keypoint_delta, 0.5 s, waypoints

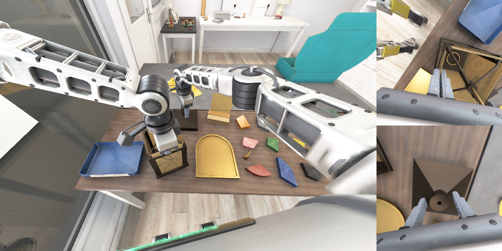R -19 463 480, 1 100 0, -36 0 93, 58. L -67 358 198, 0 100 0, -39 0 92, 2. Base. Head -11 50. Camera 1340, 0 77 64, 100 0 0

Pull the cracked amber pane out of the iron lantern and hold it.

R500499500500501500500501500 L500405500501500497497500505 B500500500
